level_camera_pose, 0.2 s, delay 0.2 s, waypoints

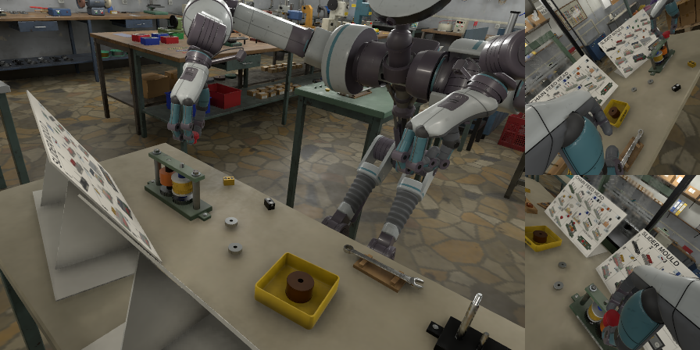R -156 342 845, 0 100 1, -37 1 -93, 24, tips 21 34 153, 31 80 154, 6 77 154. L 323 300 609, 0 100 -1, 92 0 38, 10, tips 24 -37 133, 26 -80 135, 9 -54 93. Base. Camera 514, 3 47 88, 100 -7 0
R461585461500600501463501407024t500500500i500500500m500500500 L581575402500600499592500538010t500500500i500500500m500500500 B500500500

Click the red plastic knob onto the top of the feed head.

R458587450499600500462500407009t503527491i498482494m500492496 L581575402500600500592500538011t500501500
